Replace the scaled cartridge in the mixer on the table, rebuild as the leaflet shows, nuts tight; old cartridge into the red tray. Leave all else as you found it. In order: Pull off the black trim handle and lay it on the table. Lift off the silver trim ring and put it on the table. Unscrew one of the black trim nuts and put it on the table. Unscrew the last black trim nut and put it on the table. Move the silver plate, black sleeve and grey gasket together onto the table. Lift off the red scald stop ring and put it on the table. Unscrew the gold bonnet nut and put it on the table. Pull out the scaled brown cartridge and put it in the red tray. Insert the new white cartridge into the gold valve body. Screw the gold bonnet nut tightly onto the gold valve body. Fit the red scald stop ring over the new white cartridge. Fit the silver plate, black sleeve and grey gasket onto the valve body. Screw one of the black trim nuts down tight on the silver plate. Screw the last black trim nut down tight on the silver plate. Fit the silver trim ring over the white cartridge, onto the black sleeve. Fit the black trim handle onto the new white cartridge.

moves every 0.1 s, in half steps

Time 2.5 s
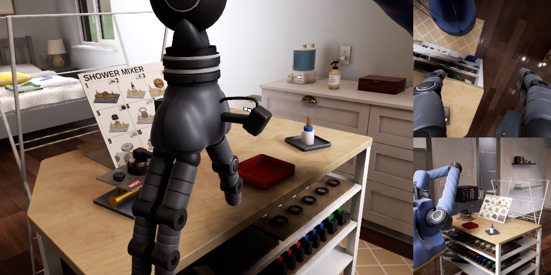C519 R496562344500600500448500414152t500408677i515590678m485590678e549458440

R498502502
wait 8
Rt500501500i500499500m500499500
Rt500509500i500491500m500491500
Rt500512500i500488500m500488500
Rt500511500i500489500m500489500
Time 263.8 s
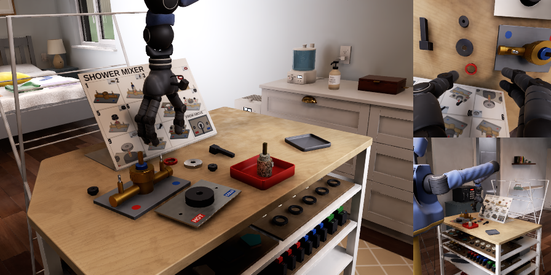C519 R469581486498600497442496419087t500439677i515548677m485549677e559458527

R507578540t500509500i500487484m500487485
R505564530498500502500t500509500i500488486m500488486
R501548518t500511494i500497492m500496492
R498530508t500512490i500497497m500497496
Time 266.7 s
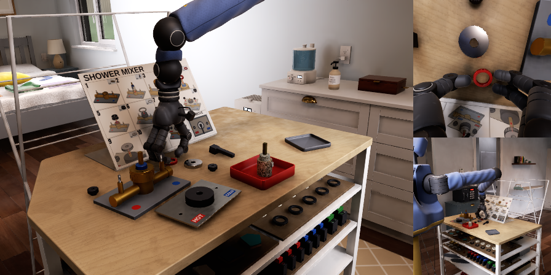C519 R471603494497600495442494419041t500468658i515531660m485531660e561471531

R496514500
R496514500
R496514502
R496516502
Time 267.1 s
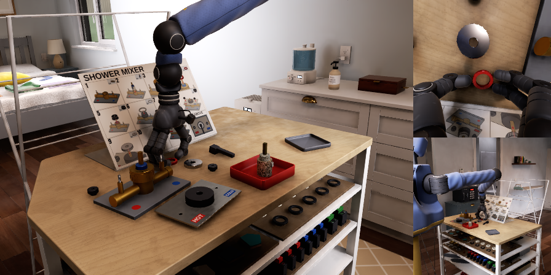C519 R471605494497600495442494419041t500468658i515531660m485531660e560473531

R496504500
hold
hold
hold
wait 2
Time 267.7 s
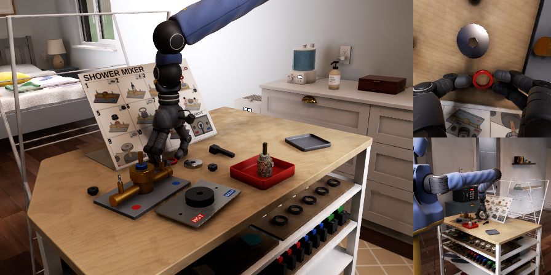C519 R471605494497600495442495419041t500468658i515531660m485531660e560473531

Rt500502501i500498500m500498500
R496506500t500505501i500495500m500495500
Ri500495500m500495500
Rt500504500i500495500m500495500
Rt500503500i500495500m500495500
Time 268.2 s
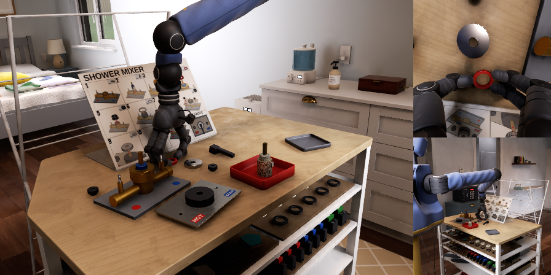C519 R471605494497600496442495419032t500472659i515527660m485527660e560473531

Rt500497500i500495500m500499500
Rt500498499i500499499m500499499
Rt500501498i500498498m500497498
R498504502t500505498i500497498m500496498
R498486500t500503500i500499500m500498500
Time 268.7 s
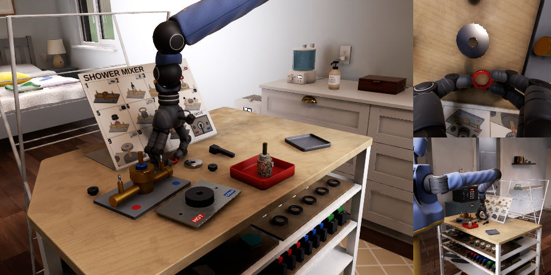C519 R471605494497600495442495419031t500471658i515524660m485525660e560473531

R496466496t500503500i500498500m500497500
R491448482t500503499i500497499m500496499
R487442466t500504499i500496499m500495498
R484436447t500505499m500495498e502440492
